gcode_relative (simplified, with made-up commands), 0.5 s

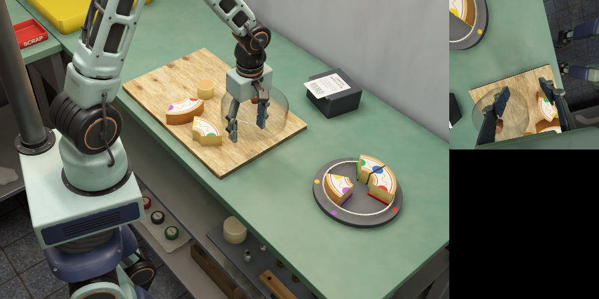R 418 80 121, 1 0 -100, -97 -23 -1, 76. Base. Camera -21 -823 1054, 27 65 -71, 93 -37 1

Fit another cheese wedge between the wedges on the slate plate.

G91 G1 X-67.8 Y86.2 Z-14.9 A-0.2 B0.0 C8.4 S76.1
